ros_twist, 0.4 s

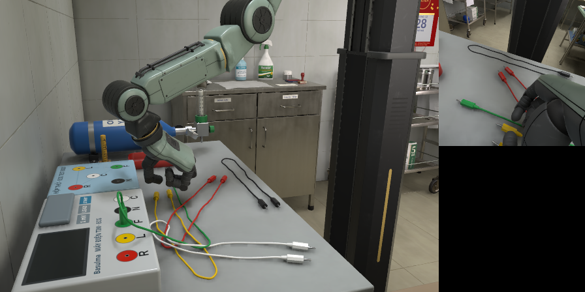R 465 136 33, 21 -35 -91, -98 -12 -18, 9, tips 22 36 129, 23 76 131, 8 53 90, -14 48 80. Base. Camera 470 1000 385, -15 -95 -29, -99 15 0

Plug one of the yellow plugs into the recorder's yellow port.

twist: {linear: {x: -0.014, y: 0.001, z: -0.035}, angular: {x: 0.00, y: 0.00, z: 0.00}}
gripper: {position: 0.009}
thumb: {thumb_x: 0.000, thumb_y: 0.000, thumb_z: 0.000}
index: {index_x: 0.000, index_y: 0.000, index_z: 0.000}
middle: {middle_x: 0.000, middle_y: 0.000, middle_z: 0.000}
ring: {ring_x: 0.000, ring_y: 0.000, ring_z: 0.000}
cmd_vel: {linear: {x: 0.000, y: 0.000}, angular: {z: 0.000}}
